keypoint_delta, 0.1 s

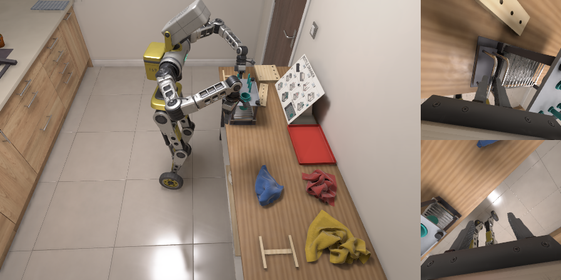R 129 955 985, 0 100 0, -47 0 -89, 72. L 238 1128 1505, 1 91 -42, 2 -42 -91, 15. Base. Camera 1238, 2 76 65, 100 -3 0

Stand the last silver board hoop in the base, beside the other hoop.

L500500500 B500500500
